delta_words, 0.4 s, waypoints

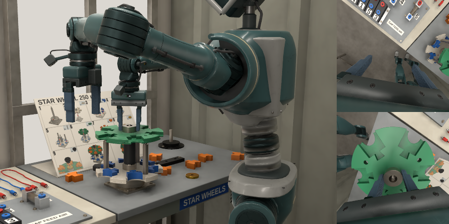R -124 323 1473, 0 100 0, -100 0 7, 47. L -212 216 1141, 0 100 -1, 36 0 93, 110. Base. Camera 527, 0 18 98, 100 -1 0

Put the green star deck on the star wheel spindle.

R down 8 tipaway 0 close 12 L right 0 B500500500
